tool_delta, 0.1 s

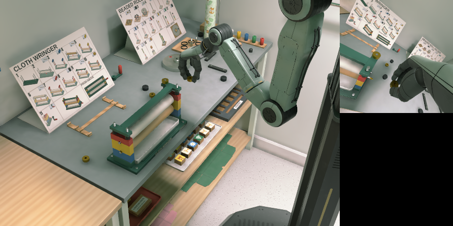R 83 944 1448, 0 100 0, -71 0 70, 19, tips 20 36 149, 31 74 150, 8 73 150, -14 52 67. Base. Camera 1119, 0 62 79, 100 0 0

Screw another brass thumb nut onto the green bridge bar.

R545494473501501490485t501509498i499495499m500497499r500500500 B500500500
